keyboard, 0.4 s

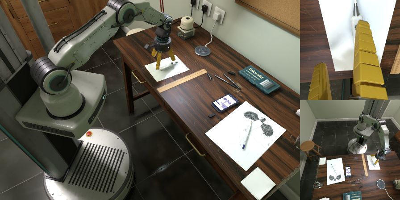R 65 745 894, 0 100 0, 64 0 -76, 101. Camera 891, 0 77 64, 100 0 0

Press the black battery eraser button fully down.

> f6 w1
